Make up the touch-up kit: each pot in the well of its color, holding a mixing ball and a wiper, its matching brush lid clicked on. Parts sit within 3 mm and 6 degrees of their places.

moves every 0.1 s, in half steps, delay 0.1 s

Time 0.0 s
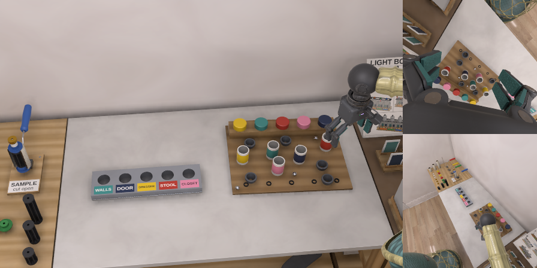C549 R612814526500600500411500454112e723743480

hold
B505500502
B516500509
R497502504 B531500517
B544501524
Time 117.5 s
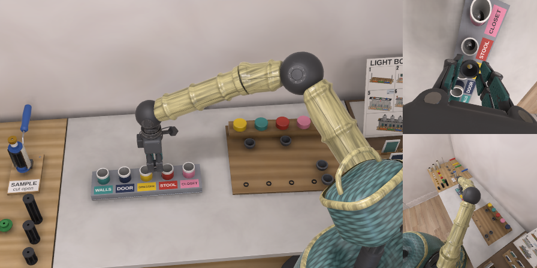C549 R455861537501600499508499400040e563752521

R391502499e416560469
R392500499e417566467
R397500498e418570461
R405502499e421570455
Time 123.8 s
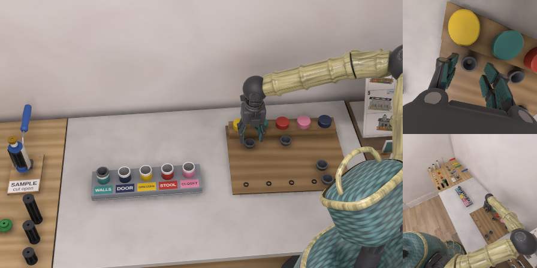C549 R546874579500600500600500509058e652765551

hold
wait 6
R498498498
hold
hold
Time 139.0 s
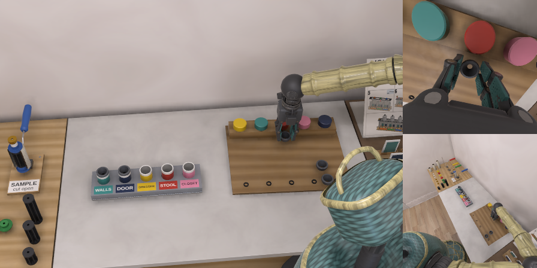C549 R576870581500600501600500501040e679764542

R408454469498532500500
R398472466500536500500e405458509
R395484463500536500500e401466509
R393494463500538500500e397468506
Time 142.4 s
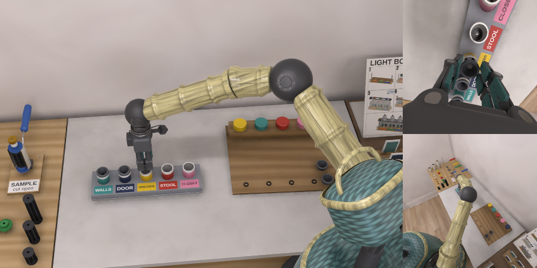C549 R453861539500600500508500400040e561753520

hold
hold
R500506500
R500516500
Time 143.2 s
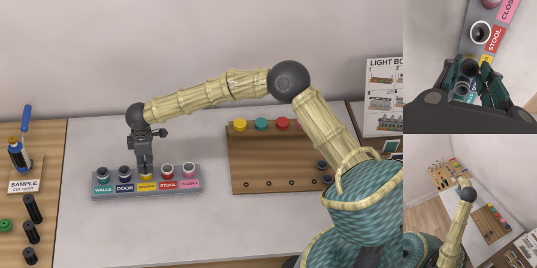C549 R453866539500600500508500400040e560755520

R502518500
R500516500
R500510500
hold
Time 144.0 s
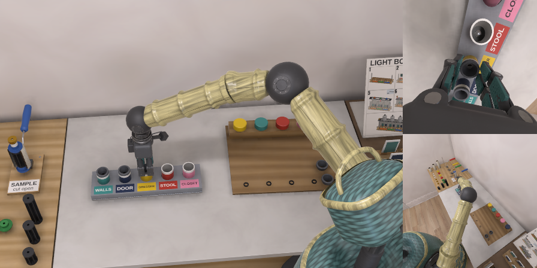C549 R453869539500600500508500400040e559756521

R502504500500500500519
R502502500
R500500500
R500494500
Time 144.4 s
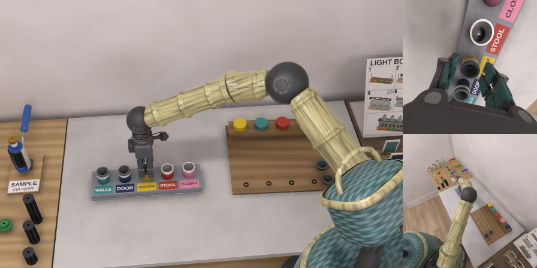C549 R453869539500600500508500400059e559756521

R504484499
R514478500500504500500
R542478503500510500500
R574482505500514500500
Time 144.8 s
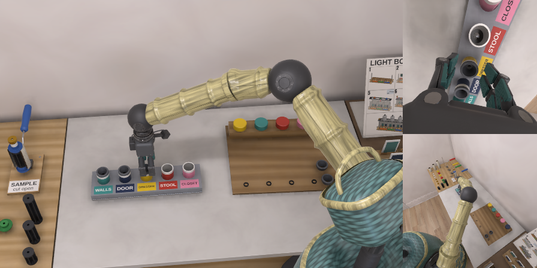C549 R457865539500600500505500400059e563752521

R596488507500518500500e573448513
R606492509500520500500
R608496509498520500500
R608496507498520498500
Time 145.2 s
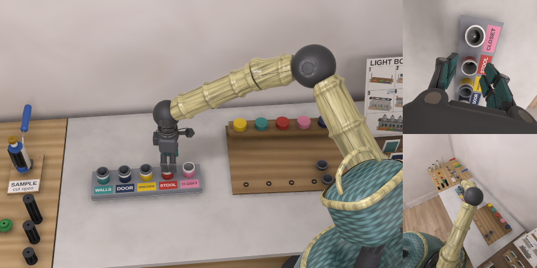C549 R479864541499600500491500400059e579740523

R608498507500522498500e575458501
R608500509500522498500e575462501
R608500509498520498500
R608498509498520500500
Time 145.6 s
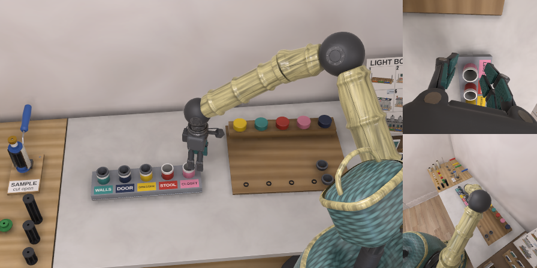C549 R503863543500600500475500403059e596731523

R608500509500520500500
R608500509500520498500
R606498509500522498500e571472490
R606498509500522498500
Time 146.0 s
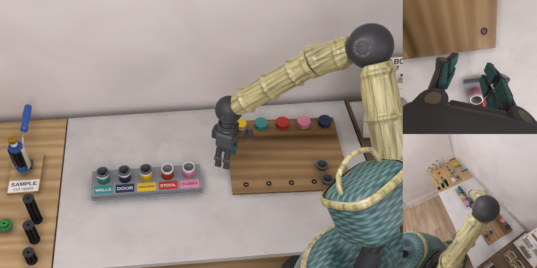C549 R527863546499600500460500408059e612723521

R608500507498520498500
R606500507498520498500
R606500509500522498500e574480483
R608498509500522498500e574482483
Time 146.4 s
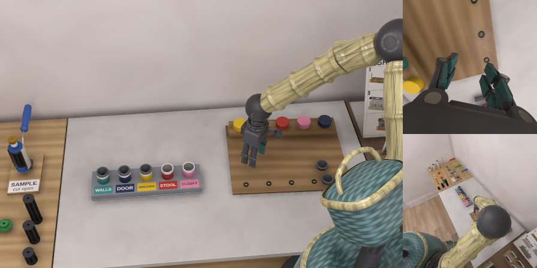C549 R551864547499600500445500416059e629718518

R606498509500520498500
R606500509500520498500
R606500509500520498500
R608500509500520498500e574490475
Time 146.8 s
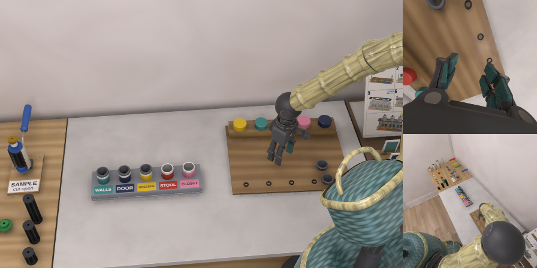C549 R574864549499600500433500426059e645715512

R606504509500520498500
R608508509500522498500
R600514510500520498500
R590522508500518498500e543504489
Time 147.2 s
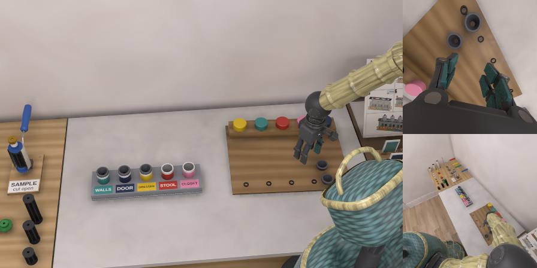C549 R597866551499600500422499437059e660714507

R570532506500514498500e524508502
R548536506500510498500e502508511
R524530504e487506514
R508520501
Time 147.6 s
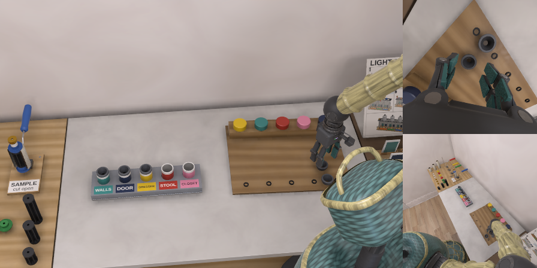C549 R609873552499600500418499443059e663716509

R502510500
hold
hold
hold
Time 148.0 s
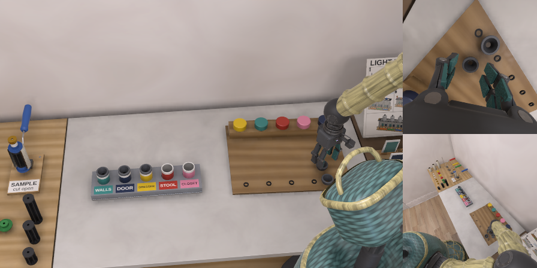C549 R609874553500600500418500443059e662716510

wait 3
R498506500
R496514497
R496522497
R498528500
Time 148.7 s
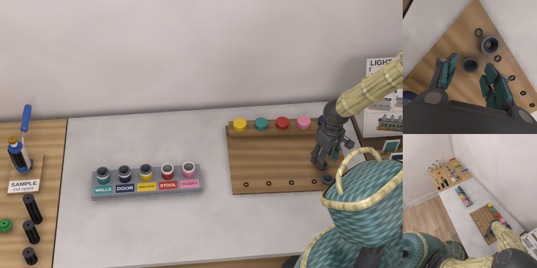C549 R609876552500600500418500443059e659717512

R498524500
R500514500
hold
R500500498
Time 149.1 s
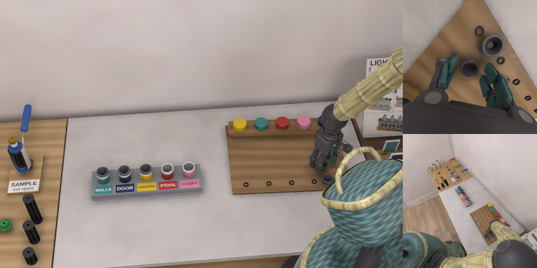C549 R608881552500600500418500443059e656718515

R498500498500500500478
hold
R500500500
R500500500
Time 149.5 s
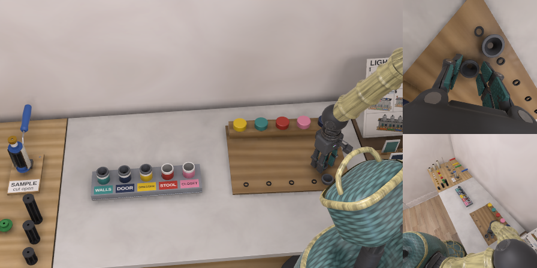C549 R608881552500600500418500443040e656718515

hold
R500500500500500500496
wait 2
R498488500
R496472499
R488446498500498500500
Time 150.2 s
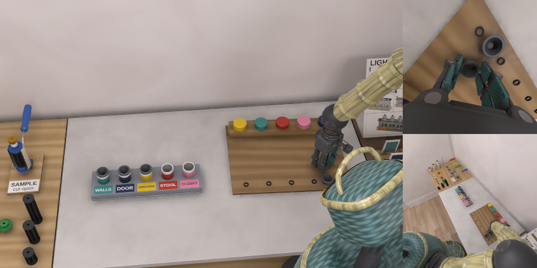C549 R608879553500600500418500443039e657717513

R474430495500494500500e537480462
R446430494500488500500e517484473
R420444494500482500500e488490490
R402462493500478500500e464498508
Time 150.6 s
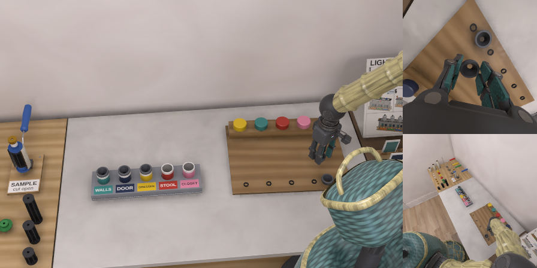C549 R600865552500600501422500438039e660713507

R396478492498478500500e452504520
R396488492500478500500e440508528
R392496491500476502500e436512529
R392500491500476502500e434514529
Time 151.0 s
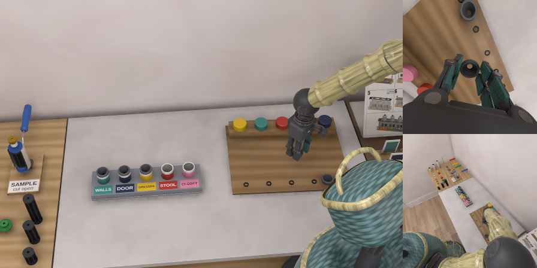C549 R577860550501600500433501425039e647714511

R390500491500476502500e432518530
R392500491500476502500e430518528
R394502491500476502500e430520526
R392502493500476502500e429524524
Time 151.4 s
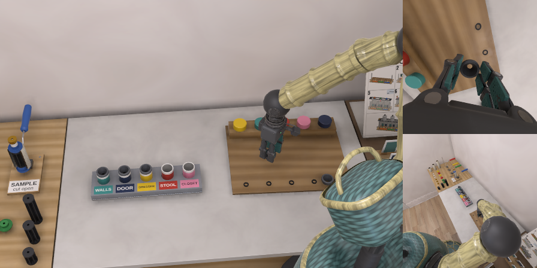C549 R554860548501600500448500415039e631718517

R392500493500478502500e429524522
R392500491500476502500e429526520
R394502491502476502500e430528518
R392502491502476502500
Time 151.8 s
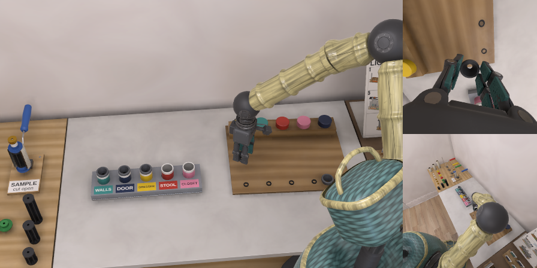C549 R530860546501600500464500407039e614723521

R392500493500478502500
R392500493500476500500
R392500491500476500500
R392500491502476502500e429540510
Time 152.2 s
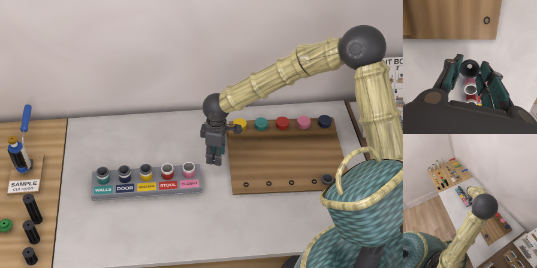C549 R506860544501600500481500402039e597730523

R392500491502476502500
R397502494500478502500
R406502493500480502500
R422500494502484502500
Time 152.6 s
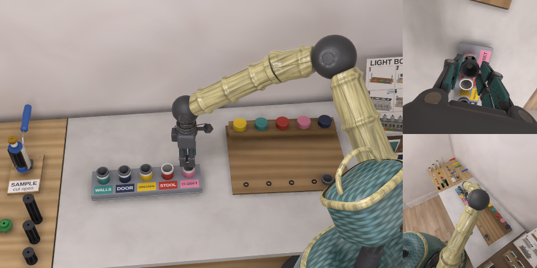C549 R483861542501600500498500400039e582739524

R440500495502486502500
R460500495500490502500
R476500498
R490500500500498500500
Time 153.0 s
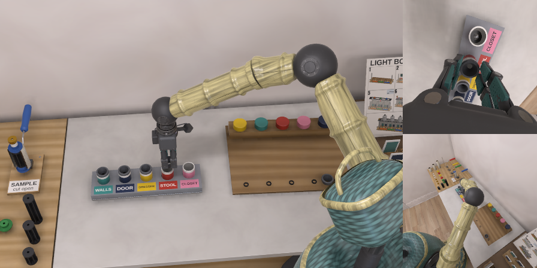C549 R472861541500600500508500400039e575744523

hold
hold
hold
hold
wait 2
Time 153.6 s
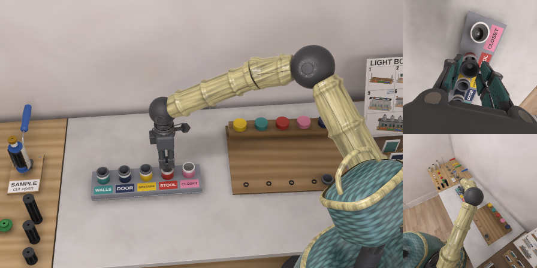C549 R471861541500600500508500400039e575744523

R500504498
R500514498
R502522498
R502522500
R500520500
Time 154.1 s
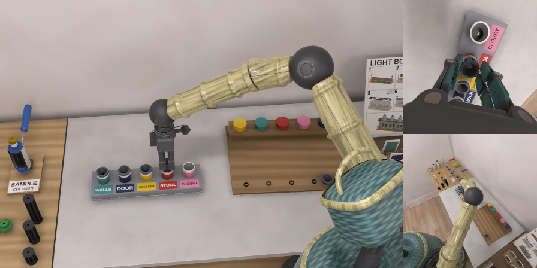C549 R471864541500600500508500400039e574745523

R498520500
R500518500
R500514500
R500508498
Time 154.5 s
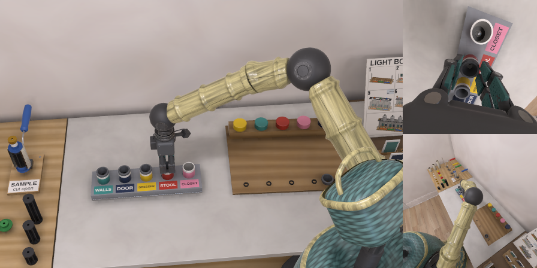C549 R471868541500600500508500400039e572747524

R500504498
hold
hold
R500502500500500500519
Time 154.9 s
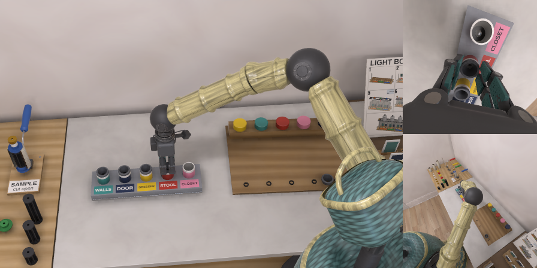C549 R471869541500600500508500400039e572747524

R500500500
R500498500
R500494500
R502486498
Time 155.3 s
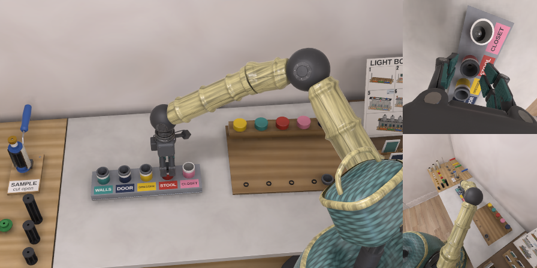C549 R471868541500600500508500400059e572747524

R513478498
R541478497
R571482498
R592488496
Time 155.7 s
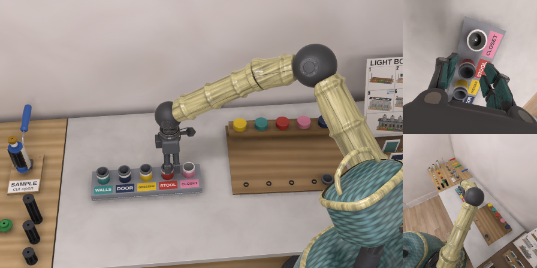C549 R479864540500600500508500400059e580741524

R602494496e580460508
R605496494e582466508
R606498497e582468507
R606498497e583470503
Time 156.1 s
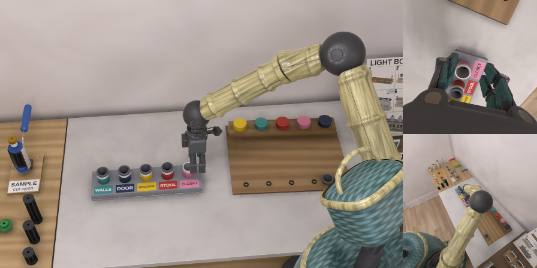C549 R502863540499600500508500400059e598732525

R604498496e579472500
R607500495e582474498
R609500495e584476497
R606500497e584480495
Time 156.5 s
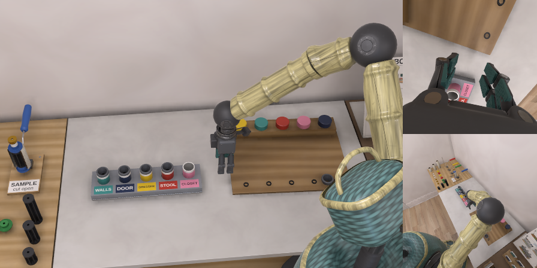C549 R526863539499600500508500400059e616726525

R604500496e585482493
R606500497e587484491
R604498496e588486487
R604498496e590490486
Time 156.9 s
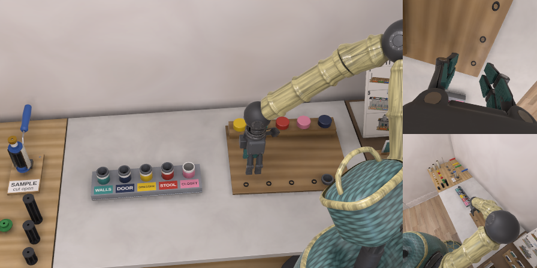C549 R549863538499600500508500400059e636723523

R604500496e590492484
R604500496e593494480
R606500497e596498476
R606500497e598502473
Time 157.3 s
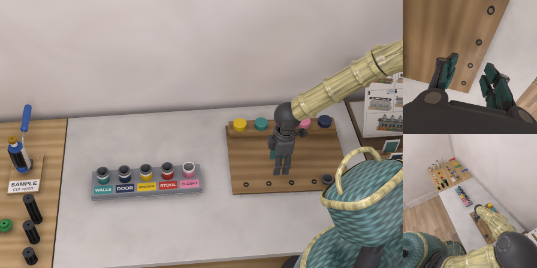C549 R572863538499600500508500400059e657722518

R606500497
R604504496
R602508498e591510466
R596516499e583514468
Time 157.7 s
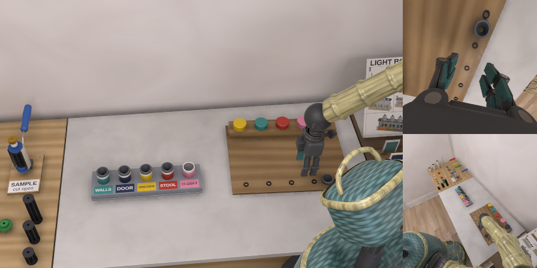C549 R595864537499600500508500400059e679724511

R587524499500500498500e566514473
R565530499
R543532499
R522528502
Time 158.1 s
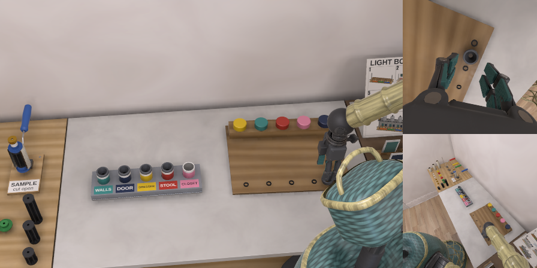C549 R610871536499600500508500400059e690727508

R510520502
R504510501
hold
hold
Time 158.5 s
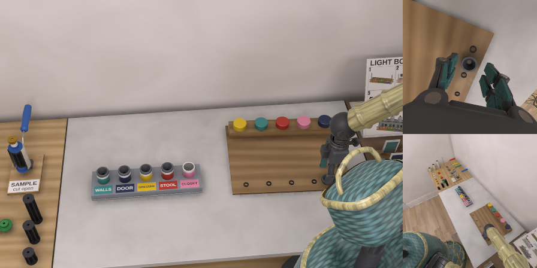C549 R611874537500600500508500400059e688727509

hold
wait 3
R498508500
R498516502e495508515
R498524502e492512521
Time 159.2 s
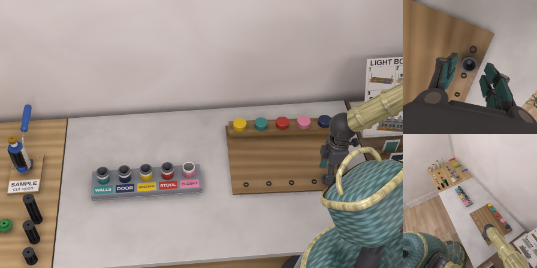C549 R611875537500600500508500400059e687728511

R500530500
R500524500
R500514500500500500478
R500506500
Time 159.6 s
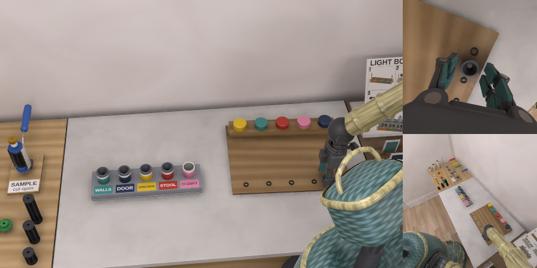C549 R611881537500600500508500400053e684730515

hold
R498502500
hold
R500502500500500500496
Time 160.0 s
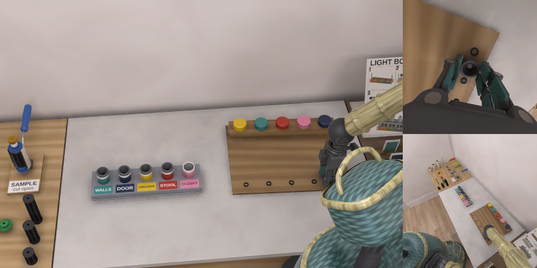C549 R611881537500600500508500400040e684730515

hold
R500500500
R500490500
R498474498
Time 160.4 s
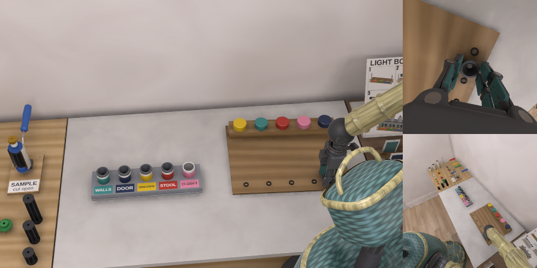C549 R611880537500600500508500400040e685729514

R490448498e522484469
R476430500e520482465
R449432501e493480481
R424442505e464480500
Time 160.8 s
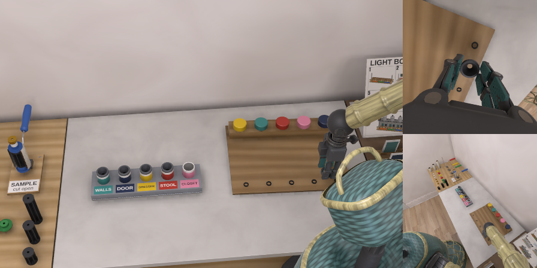C549 R605867537500600500508500400040e687725508

R406458506e438484519
R400474504500500500500e423488531
R398486504
R393494505
